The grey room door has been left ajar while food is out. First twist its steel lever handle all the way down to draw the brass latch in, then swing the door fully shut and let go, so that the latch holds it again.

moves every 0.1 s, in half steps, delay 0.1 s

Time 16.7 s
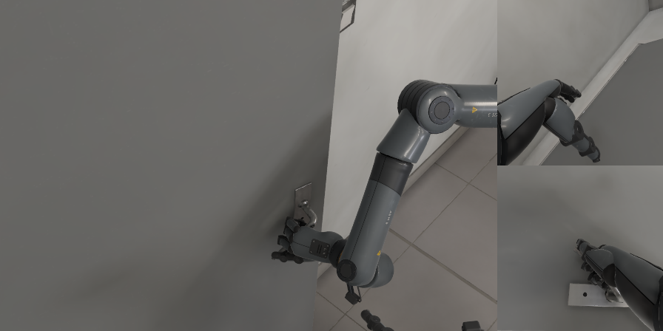C550 R517828475481552583405470497000t562599577i526556578m506545573r487546577e578740485 L534771381424502565563529572096t517513622i529394624m506393625r482393621e658824344

R466510599510488491500e495498570
R462510600510488491500m500500496e495506576
R456510602512486490500m500501496 L503498503
R453512598512486492500m500501496
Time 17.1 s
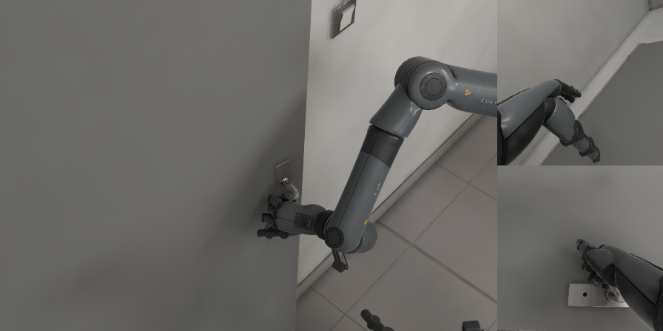C550 R507828491472552581405471486000t562599577i526556578m506544572r487546578e578738499 L534771382424502565563529572096t517513622i529394624m506393625r482393621e658824344

R455512592510488493500m500501496
R459512582510490493500
R466512572512492492500m500500496e502516535
R474512561512492492500e501522539
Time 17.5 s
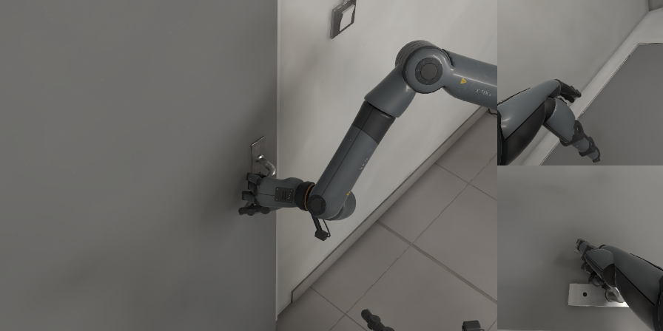C550 R495827507463552577408471476000t562599577i526556578m506543569r487546578e579737509 L534771382424502565563529572096t517513622i529394624m506393625r482393621e658824344

R481512549511494495500e499520527 L502496506
R487512541511496495500m500500497
R493512535m500500497
R496512530513500494500m500500497
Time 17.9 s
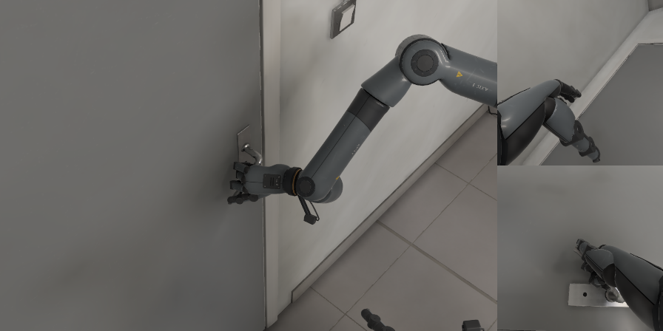C550 R488827515459552575409471470000t562599577i526556578m506543567r487546578e579740516 L534771382424502565563529572096t517513622i529394624m506393625r482393621e658824343

R499512527m500500497
R501514527i500499497m500500497
R501514527511502495500m500500497
Rm500500497
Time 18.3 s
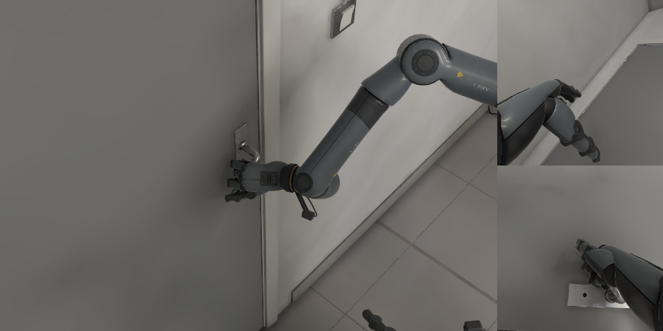C550 R486827516457552574410471468000t562599577i526556578m506541566r487546577e579740517 L535771381424502565563529572096t517513622i529394624m506393625r482393621e658824343

Rm500500497r500500495 L498500507
R504514528
R503514526510506497500t504497501i500499498r500500496
R500512521502506506500i500501506m500502511r500504505
R494508514492506515500t504497501i500511519m500518534r499516521
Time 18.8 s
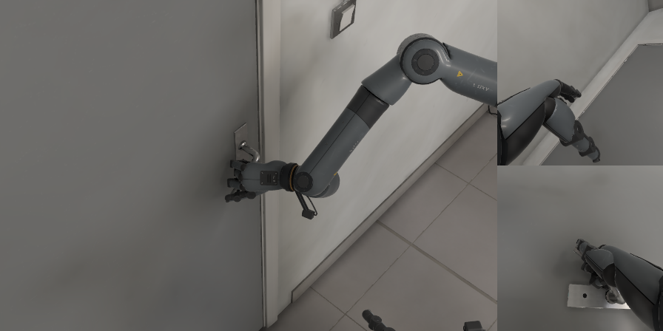C550 R486827516456552573410472467000t563599577i526555577m506541565r487546576e580740517 L534771381424502565563529572096t517513622i529394624m506393625r482393621e658824344

R490504509485506519500i502524526m500539544r498528527
R486502502481504522500i502523519m500540533
R484496496479504522500t499500502
R481492493477504523500i501507502m500508503r499509504
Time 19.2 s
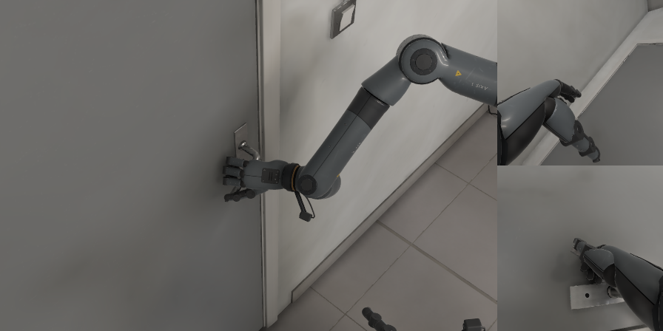C550 R485828516450555567414456473000t569595577i527574603m506572608r485567601e580743519 L534771382424502565563529572096t517513622i529394624m506393625r482393621e658824344

R480490495475502524500t499500502m500509502r499510503
R482490497475502524500t498500502m500509502r499511503e494506487
R490486493475502524500m500509501r499512502e494492471
R494480487474502524500t500499501m500507500r499510502e495486468
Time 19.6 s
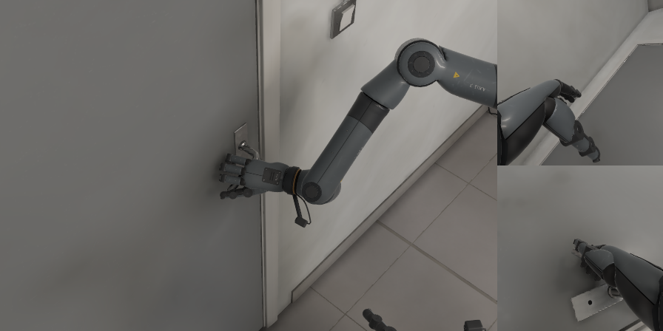C550 R483826512441557558423438482000t567595579i527581605m506583611r485576605e579745518 L535771382424502565563529572096t517513622i529394624m506393625r482393621e658824344

R500480484473502522500m500503500e496488472
R501480483475502522500t500499500m500498500e497492476
R503476487477502521500m500496500r500496499e500492484
R503472489479500521500r501494499e501490487 L501500502
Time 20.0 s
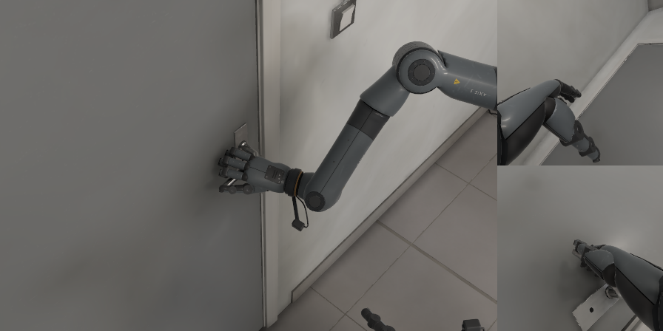C550 R482821509432556547435424496000t566595580i527581605m506589611r484585607e578742512 L534771382424502565563529572096t517513622i529394624m506393625r482393621e658824344

R500468494487500512500
R501464496t501501499
R503454497 L500498500
R507446494
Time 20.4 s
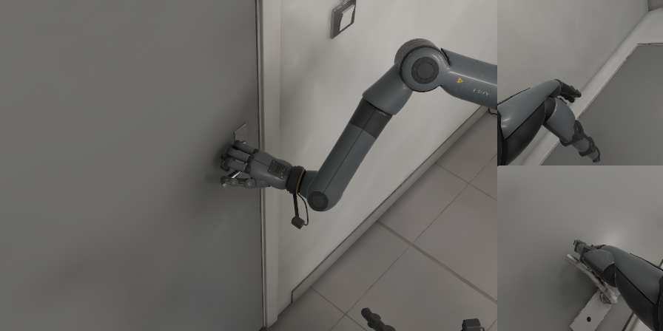C550 R482815507427554542443418505000t566594580i527581605m506585611r484580606e579738511 L534771382424502565563529572096t517513622i529394623m506393625r482393621e658824344

R513440488
R525440476
R539446462
R552456450
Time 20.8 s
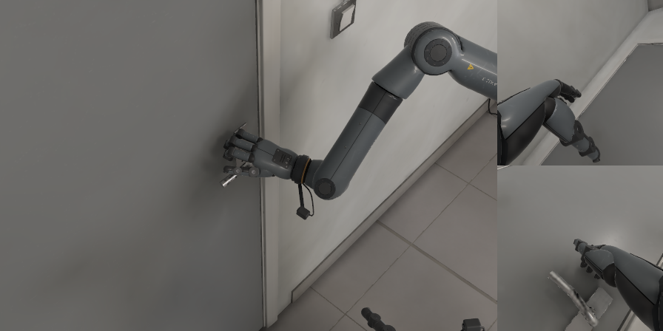C550 R486802504427554542442418504000t567595579i527581605m506585611r484579606e583728512 L534771382424502565563529572096t517513622i529394624m506393625r482393621e658824344

R558470446
R556482447
R544490456
R533494468
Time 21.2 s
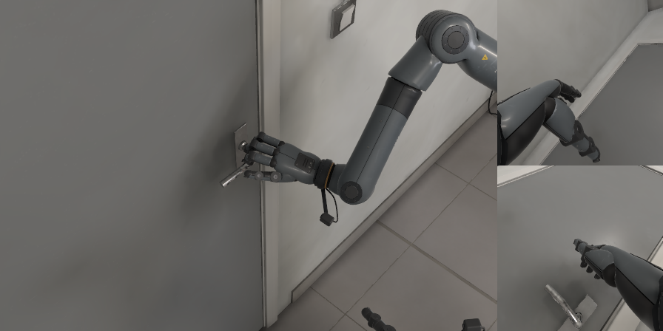C550 R498795493427554542443418505000t567595579i527581605m506585611r484579606e587720510 L534771382424502565563529572096t517513622i529394624m506393625r482393621e658824344

R517498485 L500500500
R505500496
hold
hold
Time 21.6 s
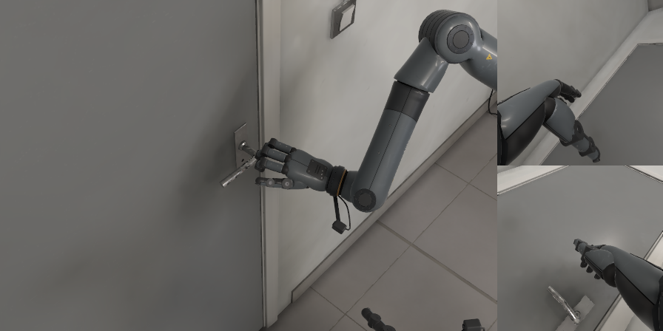C550 R502794488427554542442418505000t567595579i527581605m506585611r484579606e588719508 L534771382424502565563529572096t517513622i529394624m506393625r482393621e658824344

hold
hold
hold
hold
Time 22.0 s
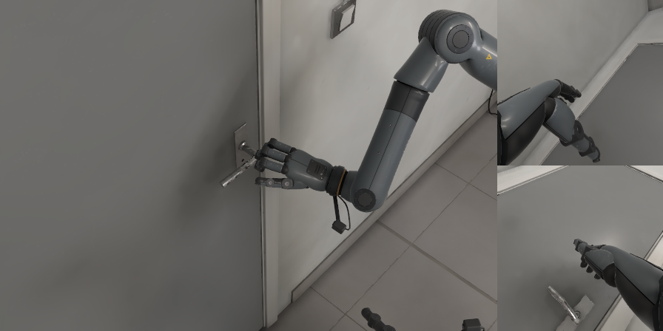C550 R502794488427554542442418505000t567595579i527581605m506585611r484579606e588719508 L534771382424502565563529572096t517513622i529394624m506393625r482393621e658824344

hold
hold
hold
hold
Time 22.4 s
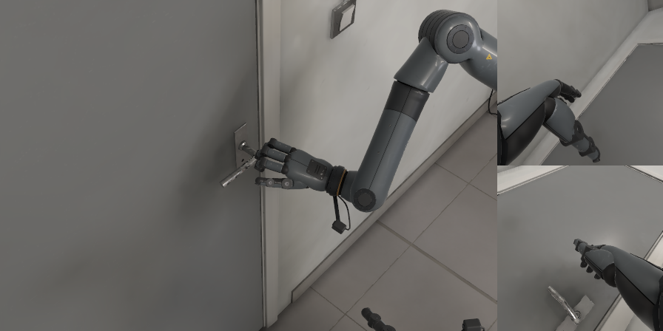C550 R502794488427554542442418505000t567595579i527581605m506585611r484579606e588719508 L534771382424502565563529572096t517513622i529394624m506393625r482393621e658824344

done
